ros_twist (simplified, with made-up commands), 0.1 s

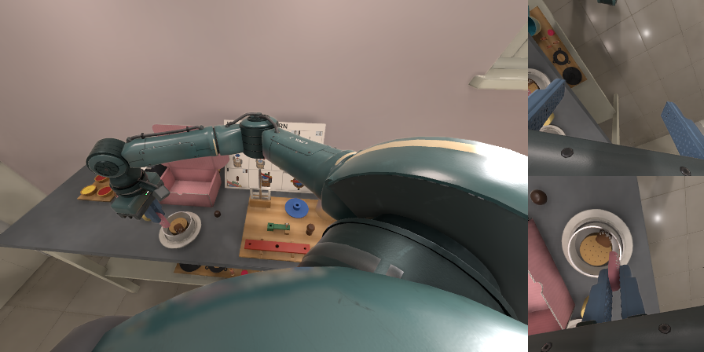R 492 -26 153, 0 -1 -100, -65 76 -1, 10. L 300 230 386, 0 0 -100, 0 100 0, 110. Base. Head -43 45. Camera 89 -56 580, 52 -49 -70, -69 -73 0

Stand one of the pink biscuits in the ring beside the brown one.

right_twist: {linear: {x: 0.004, y: -0.001, z: -0.030}, angular: {x: 0.00, y: 0.00, z: -0.04}}
right_gripper: {position: 0.008}
left_twist: {linear: {x: 0.000, y: 0.000, z: 0.000}, angular: {x: 0.00, y: 0.00, z: 0.00}}
left_gripper: {position: 0.110}
cmd_vel: {linear: {x: 0.000, y: 0.000}, angular: {z: 0.00}}
head: {pan: 0.00, tilt: 0.00}
